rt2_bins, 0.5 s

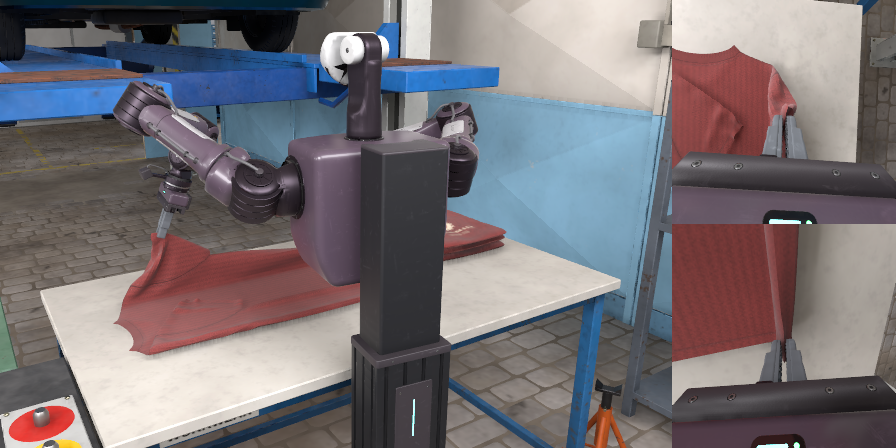R 559 -175 73, 28 4 -96, 95 13 28, 5. L 524 347 177, 5 36 -93, 100 6 8, 4. Base. Camera -1063 557 681, 87 -39 -30, -41 -91 0

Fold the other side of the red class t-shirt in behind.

0 109 126 128 132 111 128 239 80 121 127 124 124 157 240 128 128 128
